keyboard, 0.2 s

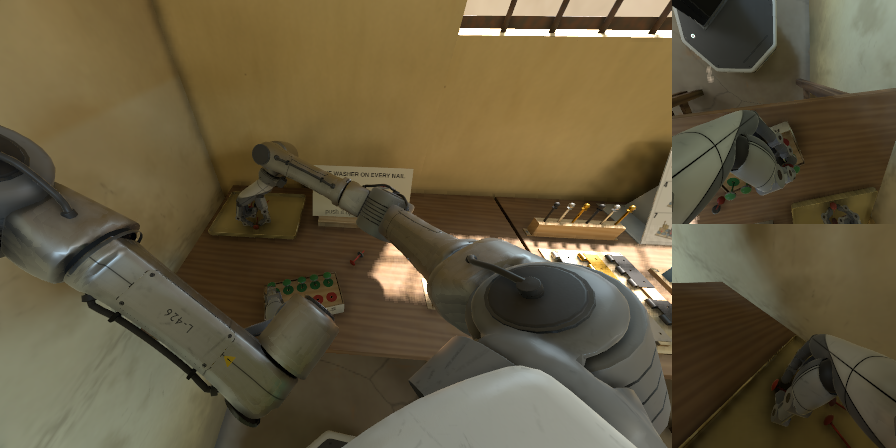R -248 545 576, 3 98 -18, -99 0 -17, 4, tips 17 36 123, 18 66 124, 7 47 80, -11 43 71. L -132 475 284, -43 26 86, -13 -97 23, 2, tips 17 -39 134, 27 -56 136, 7 -59 135, -12 -47 60. Base. Head -34 43. Camera 1387, 0 69 73, 100 0 0

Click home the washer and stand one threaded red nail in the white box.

R> f1 w1 L> x2
